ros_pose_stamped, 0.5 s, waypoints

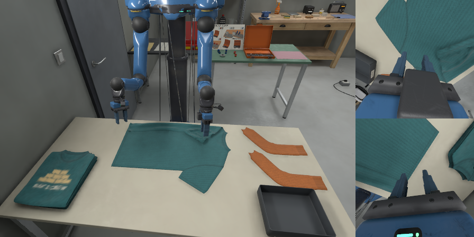R 582 -259 176, 26 0 -97, 70 -69 19, 41. L 638 240 176, 26 0 -97, -93 -26 -25, 43. Base. Camera 1453 207 907, -78 -11 -62, -12 99 -3
right_pose: {position: {x: 0.5821, y: -0.2593, z: 0.1761}, orientation: {x: 0.912, y: 0.390, z: 0.118, w: 0.052}}
right_gripper: {position: 0.0410}
left_pose: {position: {x: 0.6379, y: 0.2398, z: 0.1757}, orientation: {x: -0.788, y: 0.601, z: -0.103, w: 0.078}}
left_gripper: {position: 0.0426}
base: {forward: 0.0000, left: 0.0000, turn_left: 0.000}

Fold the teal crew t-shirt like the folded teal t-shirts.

right_pose: {position: {x: 0.5821, y: -0.2592, z: 0.1760}, orientation: {x: 0.911, y: 0.391, z: 0.118, w: 0.052}}
left_pose: {position: {x: 0.6380, y: 0.2398, z: 0.1755}, orientation: {x: -0.789, y: 0.601, z: -0.103, w: 0.078}}
base: {forward: 0.0173, left: 0.0000, turn_left: 0.000}
